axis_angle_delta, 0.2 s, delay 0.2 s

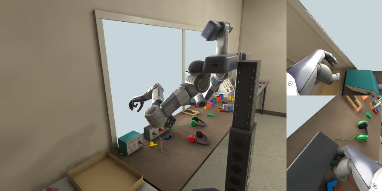R 491 -89 818, -2 34 -94, -6 -94 -34, 5, tips 11 36 124, 25 57 126, 5 56 125, -10 42 57, -22 41 51. L 518 288 1103, 30 17 -94, -81 -47 -34, 31, tips 15 -24 124, 24 -70 125, 6 -70 125, -10 -40 66, -21 -39 59. Base. Camera -293 1020 1489, 68 -69 -25, -72 -69 -7

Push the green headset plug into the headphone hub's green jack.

right position: 2.4 0.0 0.3; rotation: 0.09 -0.99 0.12 2.1; gripper: 0.0; thumb: 1.1 4.4 -2.7; index: -0.7 -2.5 -1.3; middle: -0.1 -2.2 -1.4; ring: 0.0 0.1 -0.1; little: 0.0 0.0 0.0
left position: 0.0 0.0 0.0; gripper: 3.1; thumb: 0.0 0.1 0.0; index: -0.1 0.0 0.0; middle: 0.0 0.0 0.0; ring: 0.0 0.0 0.0; little: 0.0 0.0 0.0
base: 0.0 0.0 0.0
